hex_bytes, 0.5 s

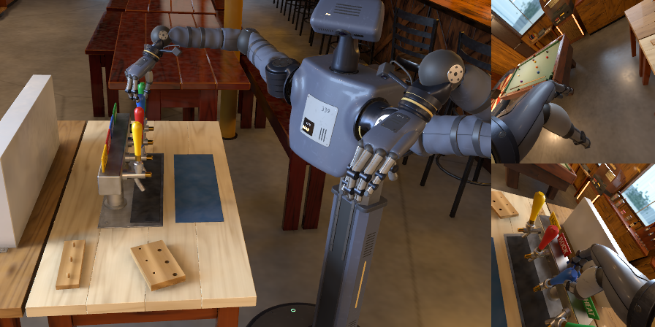R -324 649 1679, -3 100 -1, -66 -3 -75, 22, tips 16 28 124, 24 65 125, 6 64 125, -10 43 56, -22 42 51. L 250 441 791, 0 100 0, 83 0 56, 96, tips 15 12 123, 21 -106 124, 4 -106 125, -13 -107 122, -28 -104 102. Base. Camera 969, 3 47 88, 100 -6 0

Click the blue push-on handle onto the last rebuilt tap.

8127F87C1800800800ECE800800800800800800800800800800800800800800800800800800800800800000800800800800800800800800800800800800800800800800800800
